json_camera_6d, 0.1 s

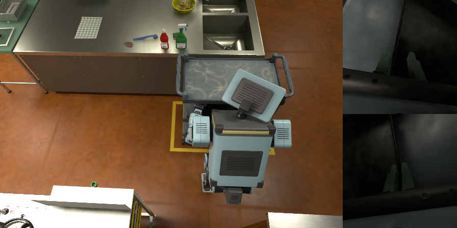R 654 -155 2220, -13 -23 96, 98 12 16, 9. L 277 -122 2175, 18 -30 94, 97 -10 -22, 34. Base. Camera 2444, -3 -50 -87
{"right": {"position": [0.654, -0.155, 2.220], "rotation": [0.158, -0.964, -0.213, 0.979, 0.125, 0.163], "gripper": 0.009}, "left": {"position": [0.277, -0.122, 2.175], "rotation": [-0.161, -0.948, -0.273, 0.970, -0.101, -0.222], "gripper": 0.034}, "base": [0.000, 0.000, 0.000]}

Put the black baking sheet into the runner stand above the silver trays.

{"right": {"position": [0.657, -0.155, 2.219], "rotation": [0.151, -0.964, -0.217, 0.981, 0.120, 0.150], "gripper": 0.000}, "left": {"position": [0.277, -0.122, 2.175], "rotation": [-0.161, -0.948, -0.273, 0.970, -0.101, -0.222], "gripper": 0.034}, "base": [0.000, 0.000, 0.000]}
